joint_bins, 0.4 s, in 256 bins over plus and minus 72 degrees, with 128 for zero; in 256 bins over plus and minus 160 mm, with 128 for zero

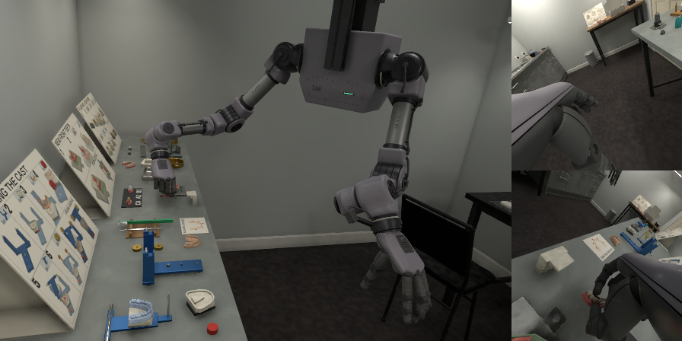R joints 8 37 80 73 -79 -77, 442 -427 29, 3 0 -100, 39 92 1, 5, tips 15 31 108, 22 59 110, 5 43 68, -11 40 60, -27 38 54. L joints 21 8 80 -26 -78 72, 573 427 121, 16 -2 -99, -34 -94 -4, 96, tips 15 12 123, 26 -105 124, 5 -106 125, -16 -106 122, -40 -102 103. Torso joints 591. Base. Camera 1264 561 596, -77 -55 -33, -61 79 9

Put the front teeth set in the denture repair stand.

96 140 162 115 176 168 0 128 128 128 128 128 128 128 128 126 128 129 126 128 129 126 128 128 128 128 128 128 255 128 128 128 128 128 128 128 128 128 128 128 128 128 128 128 128 128 128 128
